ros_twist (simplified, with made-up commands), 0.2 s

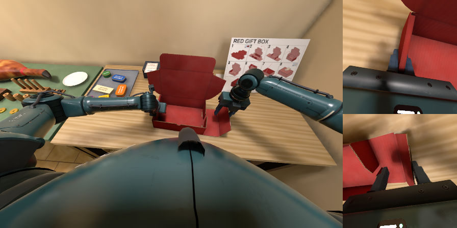R 460 -204 73, 1 9 -100, -4 -99 -10, 56. L 483 128 25, 52 -2 -85, -4 -100 0, 9. Base. Head 7 55. Camera 101 9 533, 58 7 -81, 12 -99 0

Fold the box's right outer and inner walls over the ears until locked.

right_twist: {linear: {x: 0.004, y: 0.030, z: -0.015}, angular: {x: -0.15, y: -0.01, z: 0.00}}
right_gripper: {position: 0.056}
left_twist: {linear: {x: 0.000, y: 0.000, z: 0.000}, angular: {x: 0.00, y: 0.00, z: 0.00}}
left_gripper: {position: 0.008}
cmd_vel: {linear: {x: 0.000, y: 0.000}, angular: {z: 0.00}}
head: {pan: 0.00, tilt: 0.00}
